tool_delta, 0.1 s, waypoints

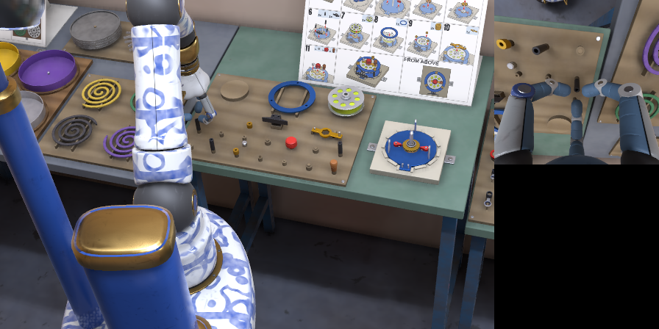R -249 1269 1408, 0 100 1, -73 0 69, 20, tips 0 -18 133, 15 9 132, -16 9 132. Base. Camera 1317, -7 71 70, 99 10 0

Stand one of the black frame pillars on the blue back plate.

R500500508501500498501t500500500i501501499m500500500 B501500500
